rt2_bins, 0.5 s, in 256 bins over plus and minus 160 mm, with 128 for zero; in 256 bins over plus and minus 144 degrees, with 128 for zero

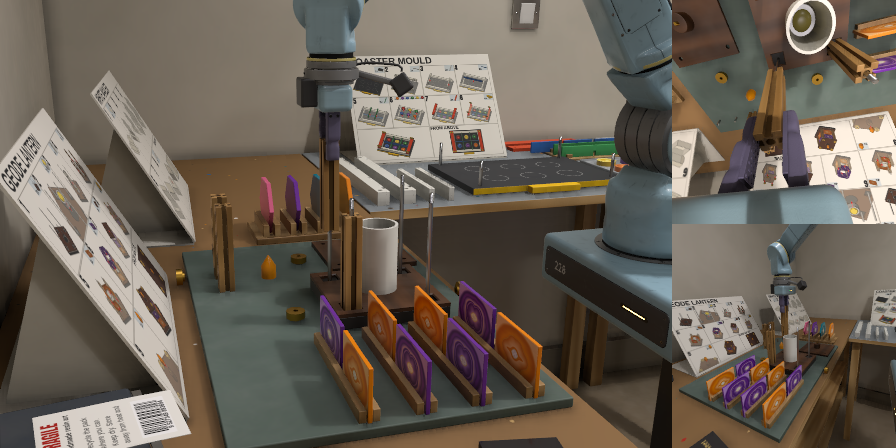R 560 -20 219, 0 0 -100, 0 100 0, 21. Base. Camera 806 905 406, -25 -92 -29, -97 26 0

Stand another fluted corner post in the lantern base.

0 128 128 74 128 128 128 255 128 128 128
